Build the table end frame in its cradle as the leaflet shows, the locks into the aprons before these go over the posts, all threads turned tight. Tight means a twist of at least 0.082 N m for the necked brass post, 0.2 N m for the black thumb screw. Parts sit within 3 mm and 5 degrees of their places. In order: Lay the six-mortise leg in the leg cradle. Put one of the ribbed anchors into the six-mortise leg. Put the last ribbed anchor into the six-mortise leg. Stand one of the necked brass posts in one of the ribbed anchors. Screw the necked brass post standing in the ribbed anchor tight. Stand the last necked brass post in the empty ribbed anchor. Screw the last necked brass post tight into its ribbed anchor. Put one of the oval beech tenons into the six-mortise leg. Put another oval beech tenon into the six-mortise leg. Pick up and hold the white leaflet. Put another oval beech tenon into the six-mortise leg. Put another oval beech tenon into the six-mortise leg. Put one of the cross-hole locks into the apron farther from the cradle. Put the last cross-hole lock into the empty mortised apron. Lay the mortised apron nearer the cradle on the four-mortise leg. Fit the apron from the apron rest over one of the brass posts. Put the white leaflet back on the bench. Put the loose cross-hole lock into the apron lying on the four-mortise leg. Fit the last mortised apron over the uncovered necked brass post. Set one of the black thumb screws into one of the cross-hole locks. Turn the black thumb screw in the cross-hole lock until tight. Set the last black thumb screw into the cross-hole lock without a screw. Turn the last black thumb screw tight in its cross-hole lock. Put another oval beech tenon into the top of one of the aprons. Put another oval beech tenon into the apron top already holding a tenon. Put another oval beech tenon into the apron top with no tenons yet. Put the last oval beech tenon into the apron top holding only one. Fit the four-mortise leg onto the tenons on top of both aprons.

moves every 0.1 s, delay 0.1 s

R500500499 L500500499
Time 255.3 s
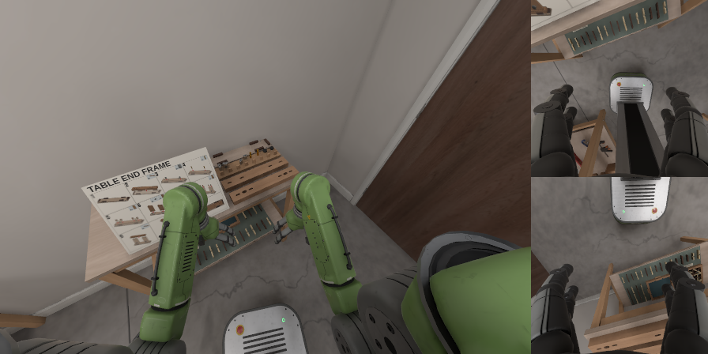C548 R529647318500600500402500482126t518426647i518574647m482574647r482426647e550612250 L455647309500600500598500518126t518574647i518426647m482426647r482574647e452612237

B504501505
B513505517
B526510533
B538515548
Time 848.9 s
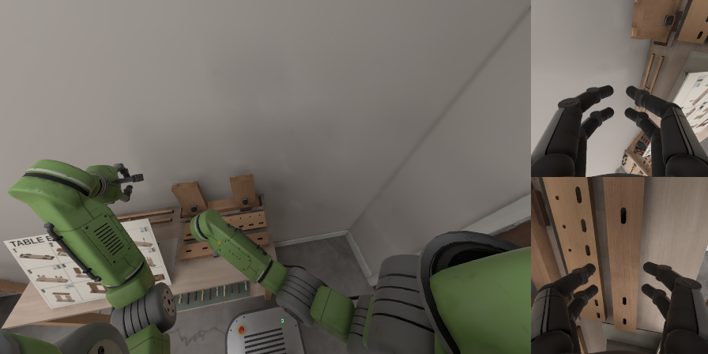C548 R457679323496598520518521404067t518459647i518542647m482542647r482458647e524627269 L393600334464571561517569430017t518516647i518483646m482484646r482516646e439618258

hold
hold
hold
R501505499e499507501
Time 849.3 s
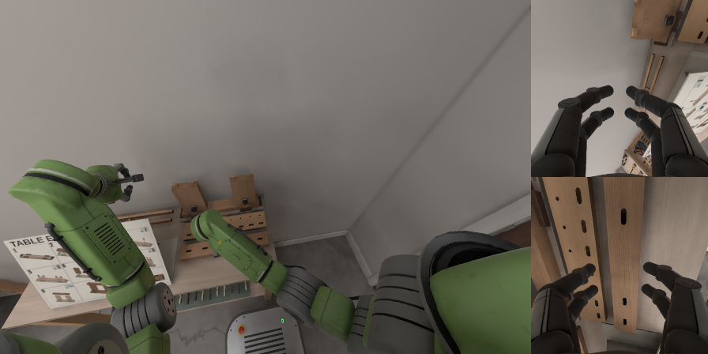C548 R457679323496598520518521404067t518459647i518542647m482542647r482458647e524627269 L393600334464571561517569430017t518516647i518483646m482484646r482516646e439618258

R501511499
R502517499
R501518500
R502522499 L502499499
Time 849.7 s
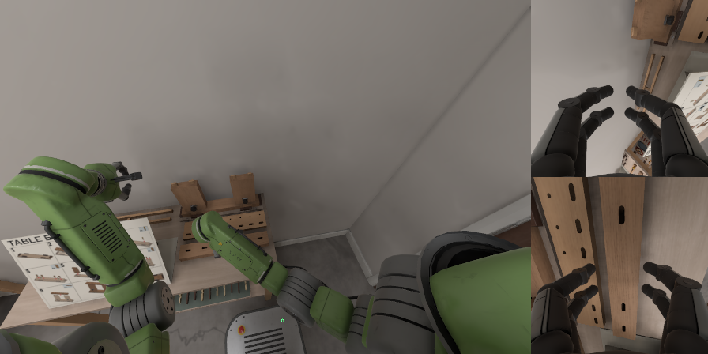C548 R458683323496598520518521404067t518459647i518542647m482542647r482458647e525628269 L393599334464571561517569430017t518516647i518483646m482484646r482516646e438617258

R501520499
R501515499
R501510499
R502505499
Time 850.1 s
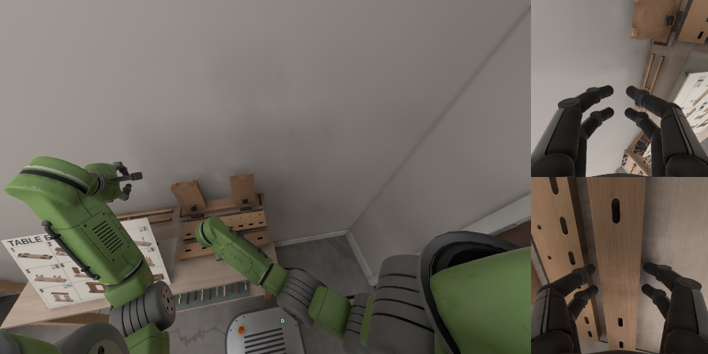C548 R458691323496598520518521404067t518459647i518542647m482542647r482458647e525630268 L393599334464571561517569430017t518516647i518483646m482484646r482516646e438617258

hold
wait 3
Rt500503500i500497500m500497500r500503500
Rt500505500i500495500m500495500r500505500
hold
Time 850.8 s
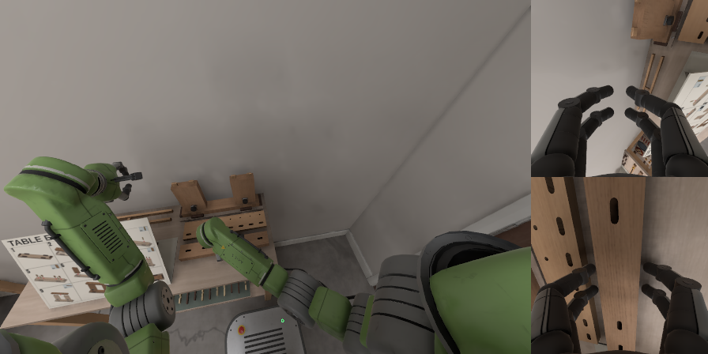C548 R458692323496598520518521404065t518460647i518541647m482541647r482459647e525631268 L393599334464571561517569430017t518516647i518483646m482484646r482516646e438617258

Rt500505500i500495500m500495500r500505500
Rt500505500i500495500m500495500r500505500
Rt501500500i500495500m500495500r500505500
R501500499t500506499i500492499m500492499r500508499
Rt500519496i500475494m500474494r500525494
Rt500530490i500460485m500460485r500541485
Rt500533488i500456482m500456482r500545481
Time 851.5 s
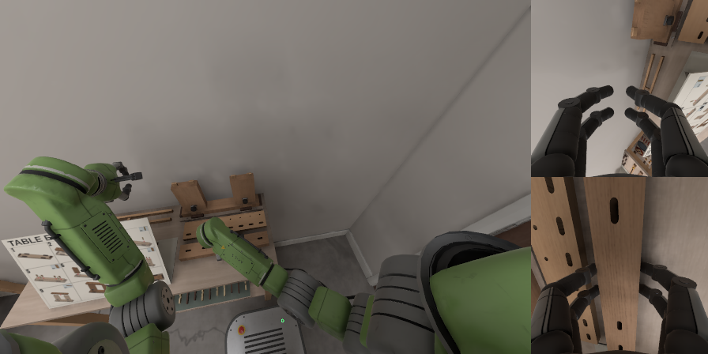C548 R458692323496598520518521404055t518464647i518535646m482535647r482464647e525631268 L393599334464571561517569430017t518516647i518483646m482484646r482516646e438617258

R501499499r500544482
R501497499t500531489
R501495499r500542483
R501491500501500500500
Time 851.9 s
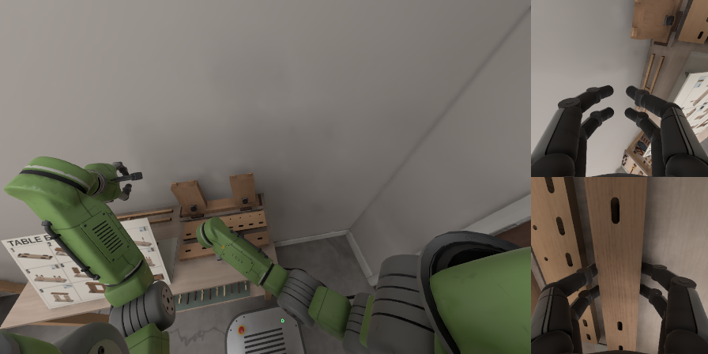C548 R458692323496598520518520404052t518466646i518535646m482535646r482466646e525631268 L393599334464571561517569430017t518516647i518483646m482484646r482516646e438617258

R500484501500499500500
R498470507497499501500
R495455516494500501500
R493444525495501500500
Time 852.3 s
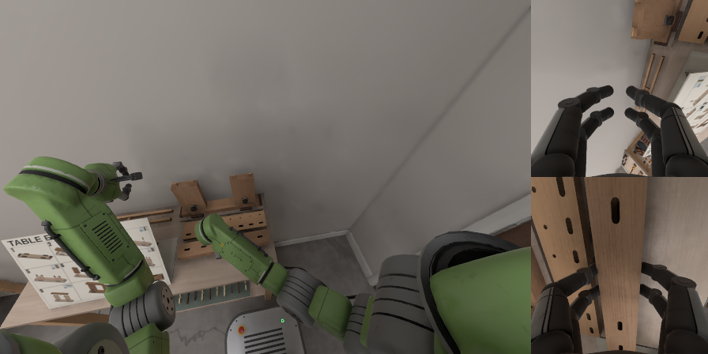C548 R458686324496598518519519404052t518466646i518535646m482535646r482466646e524629269 L393599334464571561517569430017t518516647i518483646m482484646r482516646e438617258

R493440529498501499500
R493438529502502498500
R492436527505502498500
R491436526504501500500
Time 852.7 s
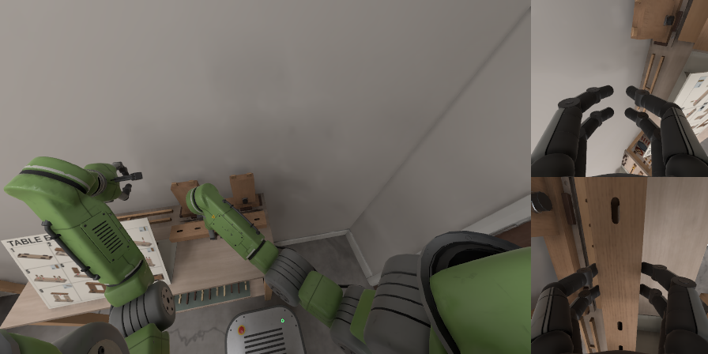C548 R454663334497599515517515403052t518466646i518535646m482535646r482466646e516618278 L393599334464571561517569430017t518516647i518483646m482484646r482516646e438617258

R490437526502500503500
R492438527500498503500
R495442526
R497458523502499500500
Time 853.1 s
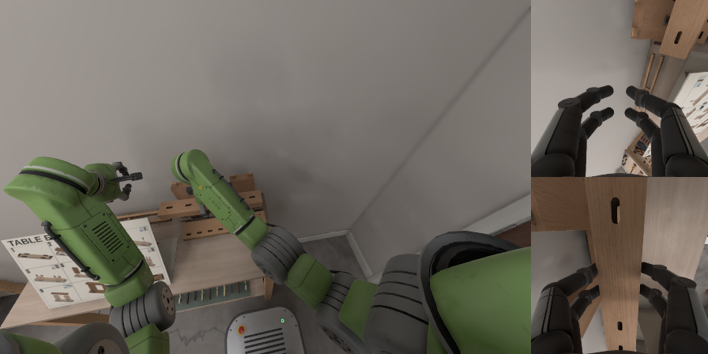C548 R450639346495598518517519403052t518466646i518535646m482535646r482466646e509604287 L393599334464571561517569430017t518516647i518483646m482484646r482516646e439617258

R498477519504500498500
R499491510
hold
hold
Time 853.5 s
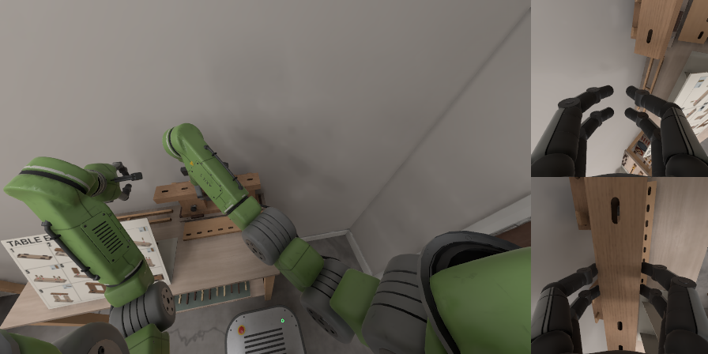C549 R449627354497598521518521404052t518466646i518535646m482535646r482466646e504594292 L393599334464571561517569430017t518516647i518483646m482484646r482516646e439617257

hold
hold
hold
R502498499
